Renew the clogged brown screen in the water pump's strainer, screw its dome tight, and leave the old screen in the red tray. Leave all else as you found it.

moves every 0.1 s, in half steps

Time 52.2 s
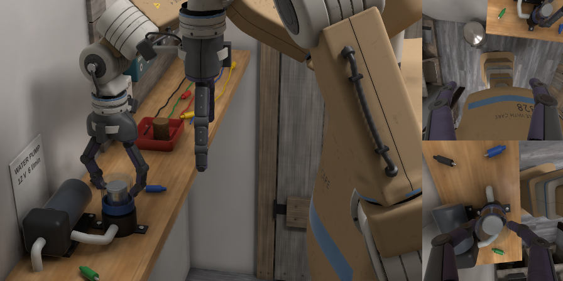C526 R455654518500600500587500451050t500467646i500534646e499573550 L495605467500600500506500600126t500575646i500426647e527543419

R502500500500618500500e499502494
R504500499500618500500e497504497
R504500499500618500500e498506498
R502500500500620500500e497504497
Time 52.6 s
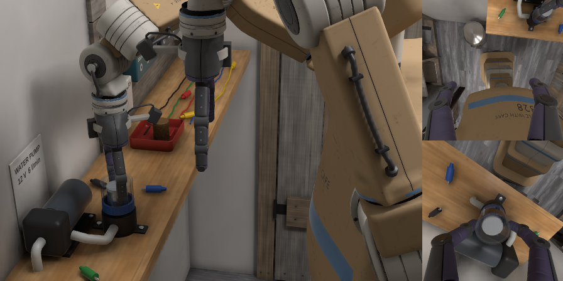C526 R455654518500600500519500402050t500467646i500534646e499573550 L495605467500600500506500600126t500575646i500426647e527543419

R504500499500618500500e497504497
R504500499500618500500e497504497
R502500500500620500500e497504497
R502500500500620500500e499502496
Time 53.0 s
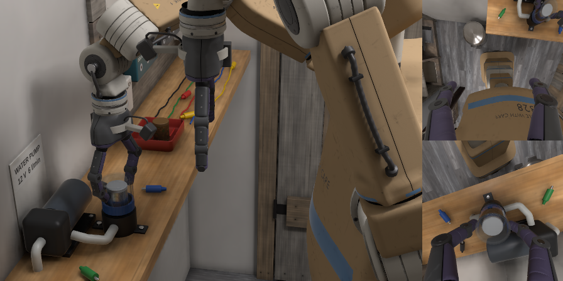C526 R455654518500600500438500422050t500467646i500534646e499573550 L495605467500600500506500600126t500575646i500426647e527543419

R502500500500618500500e497504497
R502500500500616500500e495506497
R502500500500618500500e496508499
R502500500500616500500e496510499
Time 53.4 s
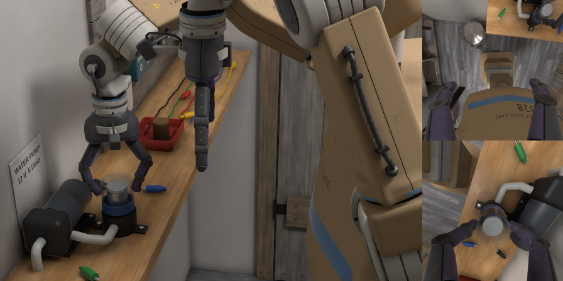C526 R455654518500600500400500496050t500467646i500534646e498574550 L495605467500600500506500600126t500575646i500426647e527543419

R502500500500594500500
R502500500500564500500
R502500500500536500500e490518502
hold
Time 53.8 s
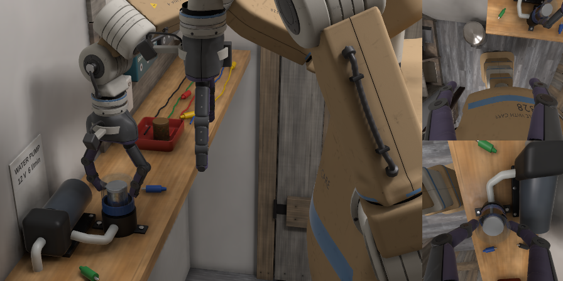C526 R455654518500600500407500536050t500467646i500534646e497576551 L495605467500600500506500600126t500575646i500426647e527543419

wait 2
R502498502t500510498i500486497
Rt500499500i500499500
R502498502500496500500t500498500i500502500
R502500502500492500500t500496500i500504500
R504500499500478500500t500495500i500506500e505490493
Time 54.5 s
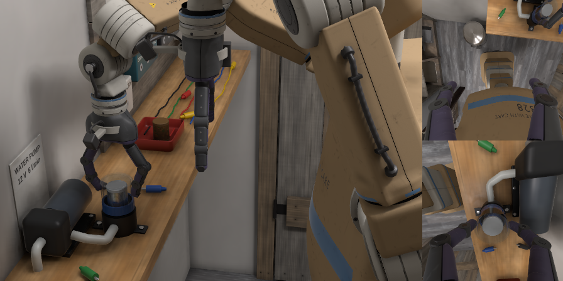C526 R454654518500600500406500534056t500463646i500536646e497577551 L495605467500600500506500600126t500575646i500426647e527543419

R504498499500458500500t500495500
R504496499500428500500t500497500i500503500
R502498500500402500500t500499500
R502498500500390500500
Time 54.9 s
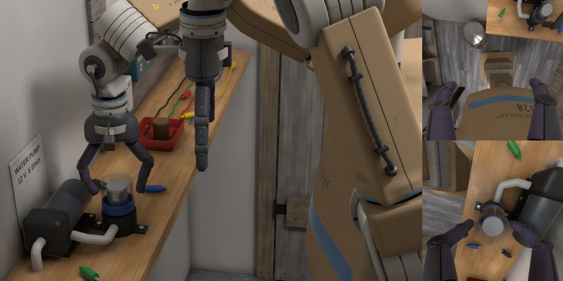C526 R455655518500600500401500486064t500459646i500540646e499573550 L495605467500600500506500600126t500575646i500426647e527543419

R502496500500386500500
R504496499498386500500
R502496500498386500500
R504498499500386500500
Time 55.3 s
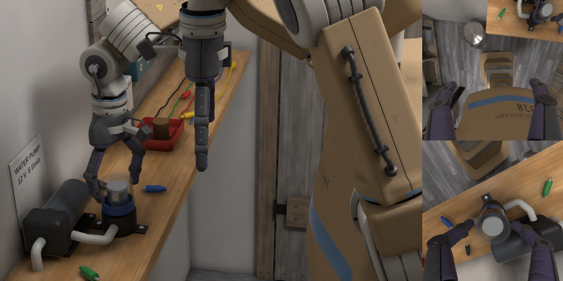C526 R455654518500600500444500417064t500459646i500540646e501570549 L495605467500600500506500600126t500575646i500426647e527543419

R502498500500386500500
R502498500500386500500e501500496
R502496500500388500500e496506499
R504498499500386500500e496508499
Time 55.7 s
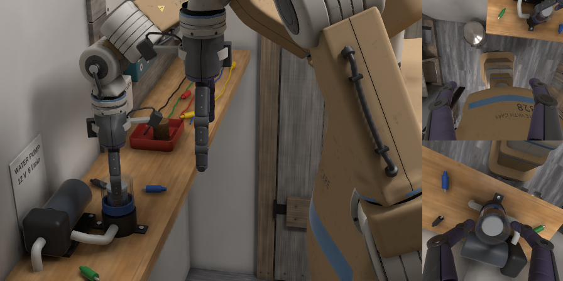C526 R455654518500600500514500401064t500459646i500540646e501569548 L495605467500600500506500600126t500575646i500426647e527543419

R502498500500386502500
R502498500500388500500e499502496
R504496499500388500500e496506499
R503498497500388500500e496506499
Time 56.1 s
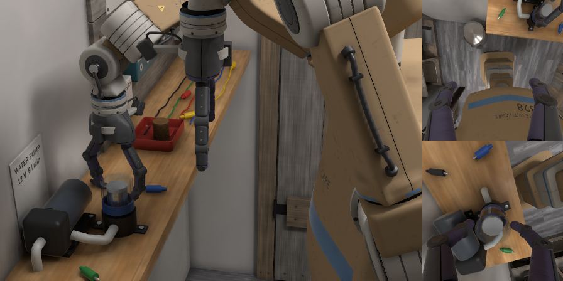C526 R455654518500600500588500453064t500459646i500540646e501569548 L495605467500600500506500600126t500575646i500426647e527543419

R502498500500384500500
R502496500500384500500e499500496
R504498499500388500500e498504500
R502498500500388500500e498506500
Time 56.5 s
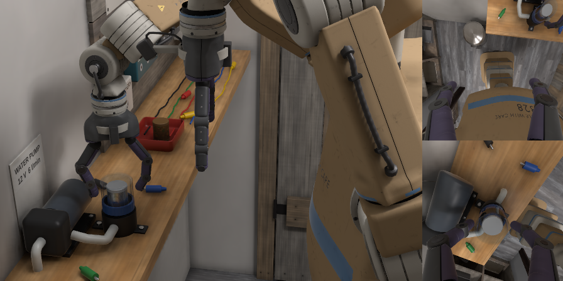C526 R455654518501600500594499535064t500459646i500540646e501569548 L495605467500600500506500600126t500575646i500426647e527543419

R502498500500386502500e498504498
R502496500500386500500e500502498
R502498500500386500500e500502498
R502498500500386500500e498504498
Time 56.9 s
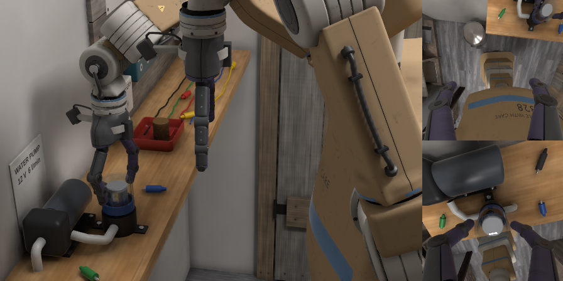C526 R454655518500600500538500593064t500459646i500540646e502569548 L495605467500600500506500600126t500575646i500426647e527543419

R504498499500386500500e498504498
R502496500500388500500
R502496500500386500500e501500496
R504496499498388500500
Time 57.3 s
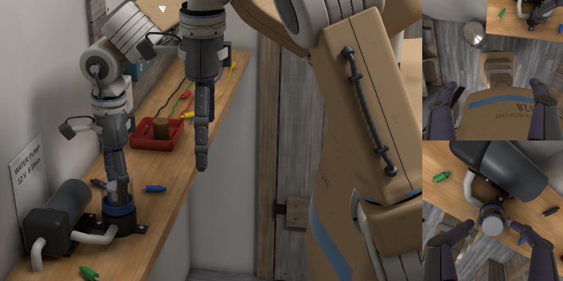C526 R455654518500600500456500590064t500459646i500540646e502568548 L495605467500600500506500600126t500575646i500426647e527543419

R502498500498390500500
R502498500500408500500
R502498500500428500500
R504498499500460500500
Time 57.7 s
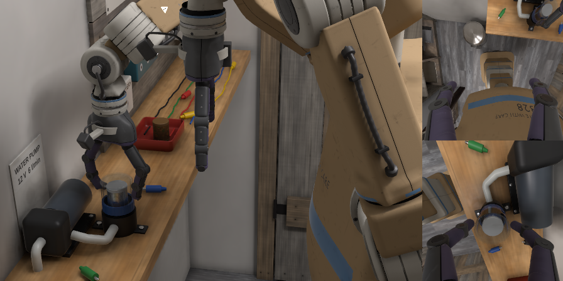C526 R455655518500600500410500543064t500459646i500540646e504566546 L495605467500600500506500600126t500575646i500426647e527543419

hold
hold
R502498500500498500500t500506500i500494500
R502498500500496500500t500512500i500488500
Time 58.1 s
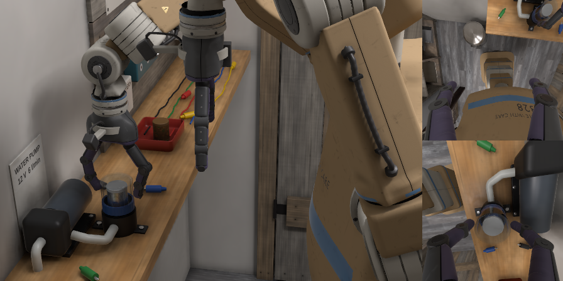C526 R455655518500600500407500536063t500460646i500539646e504565546 L495605467500600500506500600126t500575646i500426647e527543419

Rt500501500i500498500
R502496500t500504499i500493499
R502496500500510500500t500511498i500483497
R502498500500528500500t500519496i500473493
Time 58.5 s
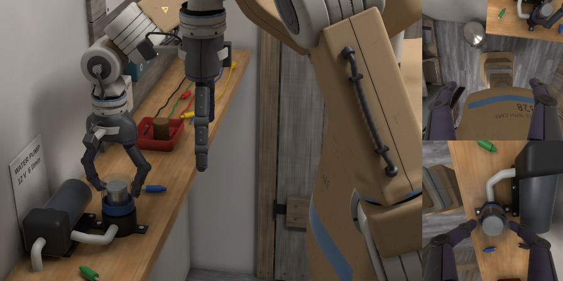C526 R455655518500600500407500537052t500465646i500534646e504565546 L495605467500600500506500600126t500575646i500426647e527543419

R502498500500564500500t500517496i500475493
R502496500500596500500t500520495i500473492
R502498500500612500500
R502498500500616502500
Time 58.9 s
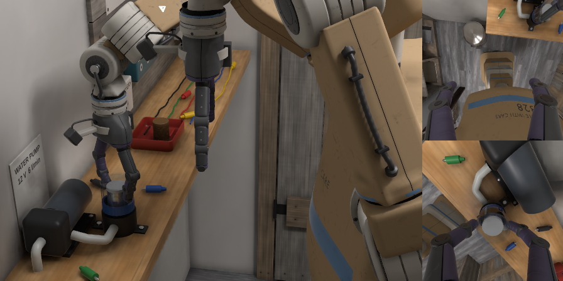C526 R455655518500600500445501584050t500466646i500533646e502568548 L495605467500600500506500600126t500575646i500426647e527543419

R502498500502618500500
R502496500502618500500
R502498500500616500500
R502498500500618502500
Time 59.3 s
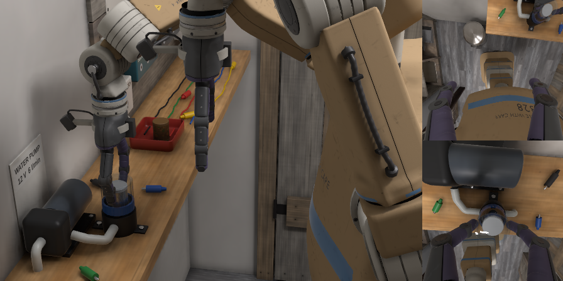C526 R455655518500600500518500598050t500466646i500533646e499573550 L495605467500600500506500600126t500575646i500426647e527543419

R502498500502618500500e496510499
R502498500500616500500e498500492
R502496500500618500500e501498494
R502496502500614500500e499500494
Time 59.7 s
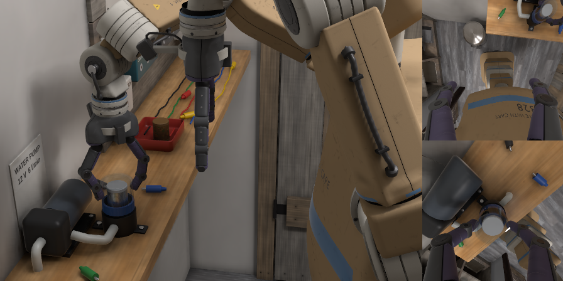C526 R455655518500600500587500550050t500466646i500533646e499573551 L495605467500600500506500600126t500575646i500426647e527543419

R502498502502614500500e497504495
R502498502502616500500e497504495
R502498502500618500500e499502494
R502498502500614500500e501500496
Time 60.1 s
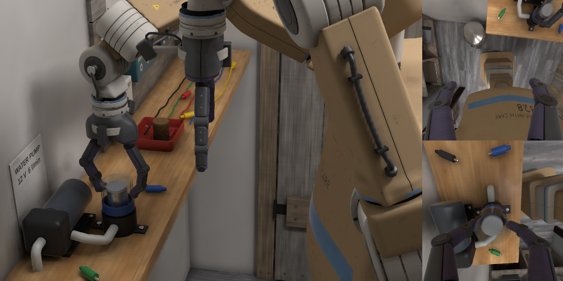C526 R455655518500600500595500468050t500466646i500533646e498574550 L495605467500600500506500600126t500575646i500426647e527543419

R502496502500616500500e499502496
R502498502500616500500e497504497
R504498501500616500500e499500496
R504496501500614500500
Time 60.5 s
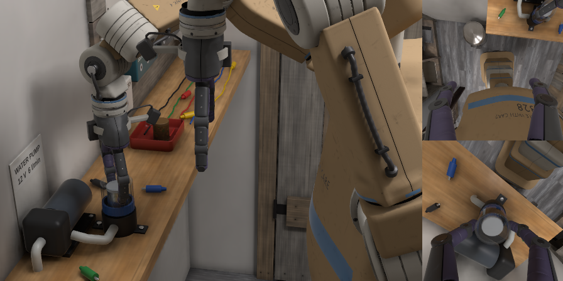C526 R454655518500600500538500408050t500467646i500533646e499573550 L495605467500600500506500600126t500575646i500426647e527543419

R504498499500618500500e497504497
R504498499500620500500e501500494
R504496499500618500500e501498494
R504498499500614500500e498504498
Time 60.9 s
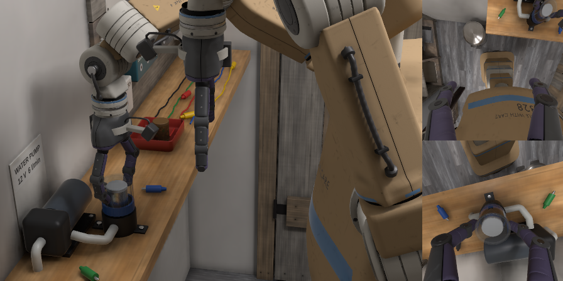C526 R455655518500600500445500416050t500467646i500533646e499574550 L495605467500600500506500600126t500575646i500426647e527543419

R502498500500614500500e498504498
R502496500500618500500e500502498
R504498499500618500500
R502498500500612500500e495514503
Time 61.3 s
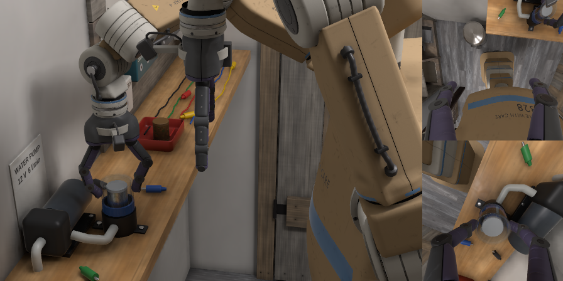C526 R455655518500600500401500486050t500466646i500533646e498574550 L495605467500600500506500600126t500575646i500426647e527543419

R502498500500592500500
R502496500500564500500
R502496500500534500500
hold
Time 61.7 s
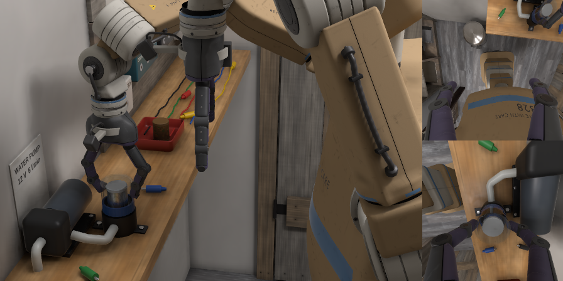C526 R455655518501600500406501535050t500466646i500533646e497576551 L495605467500600500506500600126t500575646i500426647e527543419

hold
Rt500514497i500479495
Rt500505499i500493499
R502496500500498502500t500499500i500501500
R502498500500492502500t500497500i500503500
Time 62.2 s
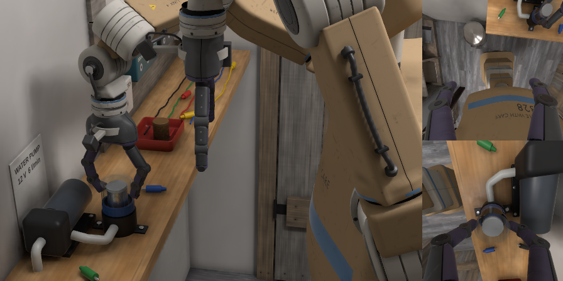C526 R454655518500600500407500536053t500465646i500534646e497576551 L495605467500600500506500600126t500575646i500426647e527543419

R504498499500478500500t500496500i500505500
R504498499500458500500t500495500i500506500
R504498499500428500500e509484492
R502498500500400500500t500498500i500502500
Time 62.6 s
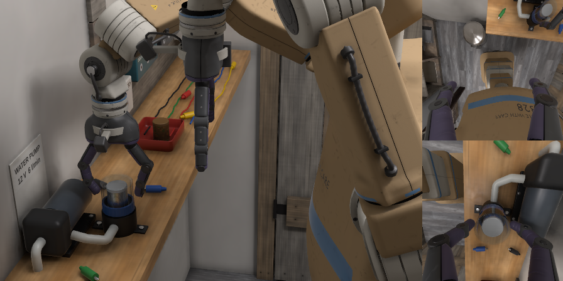C526 R454655518500600500401500514062t500460646i500539646e498575551 L495605467500600500506500600126t500575646i500426647e527543419

R504496499500388500500
R504496499500388500500
R502498500500388500500
R502498500500388500500
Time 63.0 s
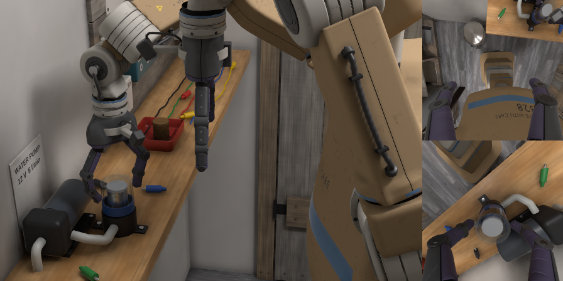C526 R455655518500600500428500430064t500459646i500540646e500571549 L495605467500600500506500600126t500575646i500426647e527543419

R502496500500386500500
R504496499500386500500e503496493
R504498499500386500500e498504498
R502498500500388500500e496506499
